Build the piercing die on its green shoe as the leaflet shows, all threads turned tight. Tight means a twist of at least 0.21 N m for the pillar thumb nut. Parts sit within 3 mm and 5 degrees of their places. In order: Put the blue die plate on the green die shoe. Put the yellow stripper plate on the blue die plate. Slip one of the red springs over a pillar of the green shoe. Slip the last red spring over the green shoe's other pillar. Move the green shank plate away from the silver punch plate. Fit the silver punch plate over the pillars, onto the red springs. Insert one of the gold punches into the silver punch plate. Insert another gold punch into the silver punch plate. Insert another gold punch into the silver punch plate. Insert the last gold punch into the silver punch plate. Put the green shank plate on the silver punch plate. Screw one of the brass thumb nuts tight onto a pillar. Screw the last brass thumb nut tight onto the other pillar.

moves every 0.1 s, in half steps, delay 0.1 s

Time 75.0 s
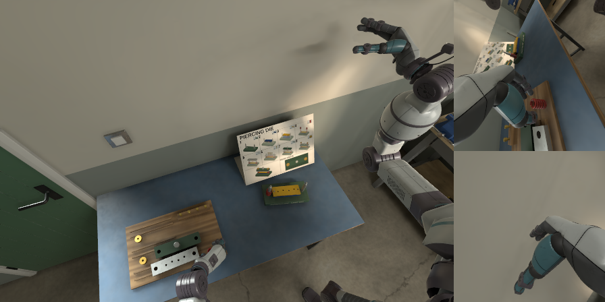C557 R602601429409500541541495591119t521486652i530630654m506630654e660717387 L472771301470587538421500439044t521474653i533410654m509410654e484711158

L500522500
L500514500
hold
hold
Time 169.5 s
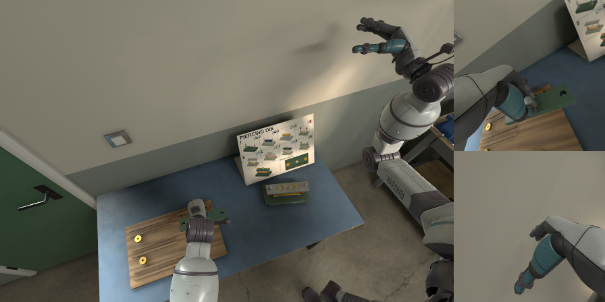C557 R601601429409500541541495591119t521486652i530630654m506630655e660717388 L468746334500600499540499408013t522459653i534424655m508427654e473710198

L605480542500504498500e505516555
L605478544500506498500e506516559
L605480544500506500500e507514563
L607484542500506500500e508516568
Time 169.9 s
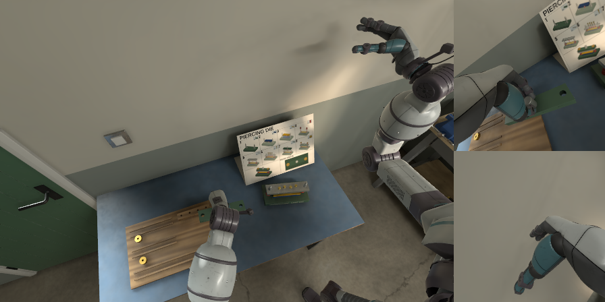C557 R601601429409500541541495591119t521486652i530630654m506630655e660717387 L489744343500600499537499407013t522459653i534424655m508427654e475714210

L605480542500506500500e512514571
L605480542500506498500e515514574
L605480544500506498500e519512576
L605480542500506500500e520512579
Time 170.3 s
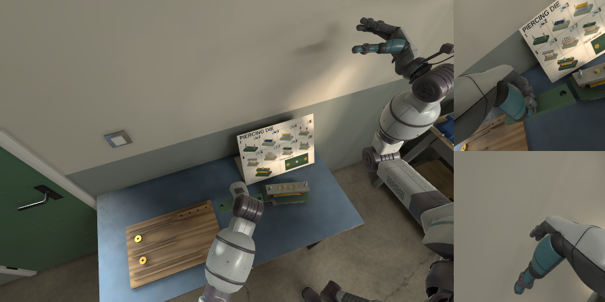C557 R601601430409500541541495591119t521486652i530630654m506630654e660717387 L511743351501600499533499406013t522459653i534424655m508427654e479718225

L605482542502506500500e524510582
L605480542502506500500e527510585
L605480542e531508586
L605478544500504500500e535504586
